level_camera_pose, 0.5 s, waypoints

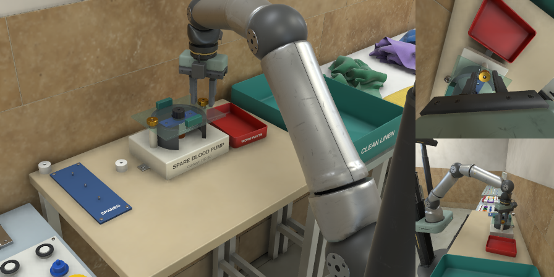R -4 584 1155, 0 100 0, 96 0 -29, 35. Camera 710, 1 52 86, 100 -1 0
R499646539500600500596500471035

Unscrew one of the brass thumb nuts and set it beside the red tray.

R499646539500600500518500402035
